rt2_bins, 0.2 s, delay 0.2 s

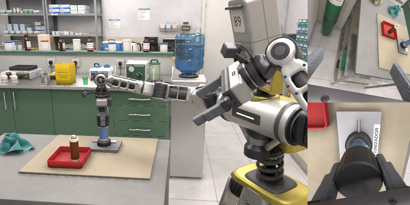R 378 -632 148, 0 0 -100, -35 -94 0, 56. L 384 110 416, 49 -63 -60, -61 -74 28, 110. Base. Camera 796 627 603, -47 -84 -27, -88 48 0

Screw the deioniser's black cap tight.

0 128 128 128 128 127 43 147 128 128 128 128 128 128 0 128 128 128
